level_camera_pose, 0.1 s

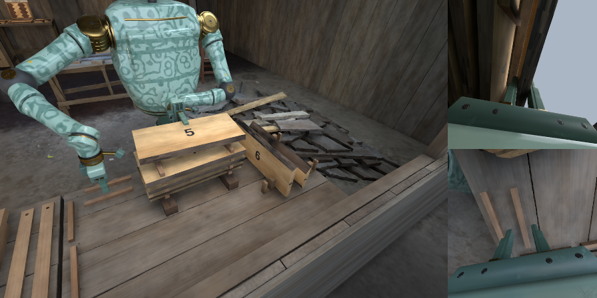R -413 598 536, 0 100 0, 49 0 -87, 38. L -133 446 715, 44 4 -90, 2 -100 -4, 20. Base. Camera 671, 2 61 79, 100 -3 0
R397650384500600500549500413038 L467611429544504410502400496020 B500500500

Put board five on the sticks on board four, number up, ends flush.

L464612429547501412502400500000
